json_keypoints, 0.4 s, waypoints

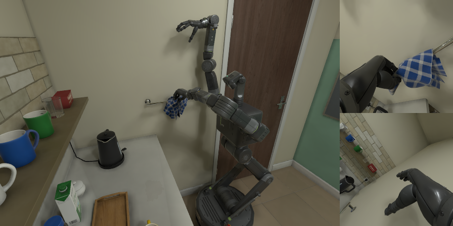R 281 -291 1707, 63 -23 -74, 77 24 59, 96, tips 15 -12 123, 21 106 124, 4 106 125, -13 107 122, -28 104 102. L 354 -245 1265, 33 -52 -79, -17 79 -59, 0, tips 15 -39 124, 21 -56 126, 2 -52 127, -13 -49 122, -28 -49 109. Camera 735 898 1708, -24 -88 -42, -96 28 -4
{"right": {"points": [205.3, -264.0, 1796.1, 236.7, -305.1, 1673.2, 326.2, -277.5, 1741.7], "thumb": [14.9, -12.0, 123.1], "index": [21.1, 105.6, 124.2], "middle": [3.9, 106.3, 125.3], "ring": [-12.6, 106.7, 121.6], "little": [-28.2, 104.3, 102.2]}, "left": {"points": [313.7, -182.5, 1359.8, 352.0, -236.8, 1259.3, 355.5, -252.8, 1271.4], "thumb": [14.8, -38.5, 124.2], "index": [21.0, -56.3, 126.0], "middle": [2.3, -51.6, 127.4], "ring": [-13.0, -48.7, 122.1], "little": [-27.8, -48.9, 108.8]}}

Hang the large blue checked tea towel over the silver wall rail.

{"right": {"points": [205.4, -264.5, 1796.0, 236.7, -305.6, 1673.1, 326.3, -278.1, 1741.5]}, "left": {"points": [314.2, -183.7, 1301.0, 351.5, -231.7, 1197.0, 355.4, -248.0, 1207.8], "thumb": [21.7, -82.8, 96.1], "index": [19.1, -30.7, 113.0], "middle": [5.6, -34.2, 117.6], "ring": [-12.5, -46.5, 121.2], "little": [-28.0, -49.6, 108.7]}}
